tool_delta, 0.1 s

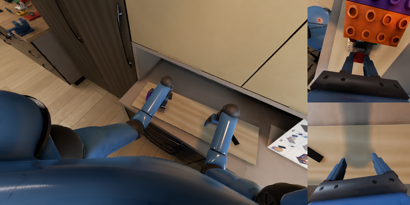R 390 771 277, 0 100 0, -95 0 31, 77. L 76 756 450, 0 100 0, 27 0 96, 31. Base. Camera 1596, 0 86 51, 100 0 0

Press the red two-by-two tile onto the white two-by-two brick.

R502483501500500510500 L500501500500500500488 B500500500
